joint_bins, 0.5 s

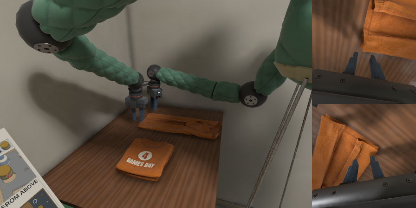R joints 26 3 -21 78 15 -98 -53, 818 -75 67, 2 7 -100, 96 -28 0, 31. L joints 71 26 -109 84 74 -62 3, 772 72 61, 0 0 -100, -88 -48 0, 31. Torso joints 943. Base. Camera 26 562 501, 71 -59 -38, -65 -76 -4

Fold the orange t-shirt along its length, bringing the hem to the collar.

139 132 115 112 138 125 92 71 125 126 132 120 139 127 117 71 128 128 128 128
